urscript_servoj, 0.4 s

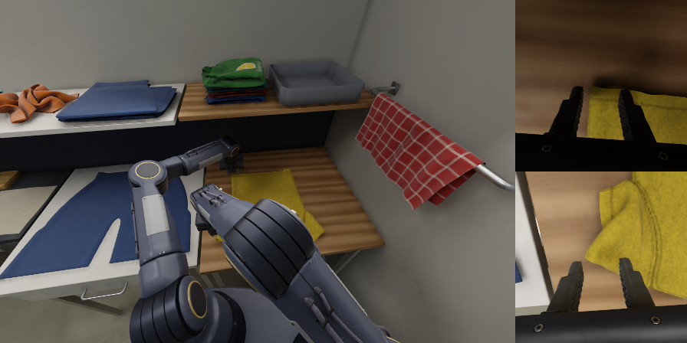R joints -74 67 -22 79 11 52 31, 320 237 827, 5 2 -100, 37 -93 0, 37. L joints 35 67 57 68 -86 69 51, 650 304 791, 25 10 -96, 37 -93 0, 36. Torso joints 453. Base. Head 14 46. Camera 51 23 1469, 68 17 -72, 25 -97 0
servoj([-1.2832, 1.1648, -0.3914, 1.3860, 0.1970, 0.9051, 0.5380]) # right
rq_move(170) # right
servoj([0.6043, 1.1727, 0.9943, 1.1919, -1.5079, 1.2009, 0.8876]) # left
rq_move(172) # left
set_torso([0.453])
set_base([0.000, 0.000, 0.0000])
set_head([0.2508, 0.7979])

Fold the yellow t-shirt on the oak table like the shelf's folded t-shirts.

servoj([-1.2845, 1.1700, -0.3881, 1.3873, 0.2004, 0.8997, 0.5388]) # right
servoj([0.6057, 1.1709, 0.9943, 1.1972, -1.5081, 1.2002, 0.8910]) # left
set_base([0.000, 0.000, -0.0002])
set_head([0.2479, 0.7985])
